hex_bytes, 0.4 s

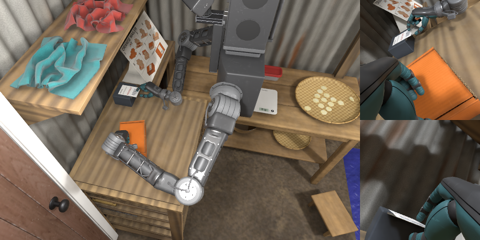R -255 1131 1052, -82 53 21, -45 -83 32, 12, tips 15 28 124, 15 65 125, 6 44 74, -10 40 66. L -275 1081 656, -1 100 1, 9 1 -100, 41, tips 15 -19 124, 21 -75 125, 4 -75 125, -13 -76 121. Base. Camera 1216, -1 80 60, 100 2 0

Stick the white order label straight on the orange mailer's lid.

81485787E7F7802808E07800800800800800800800800800800800800800800800800800800938800800800800800800800800800800800800800800800
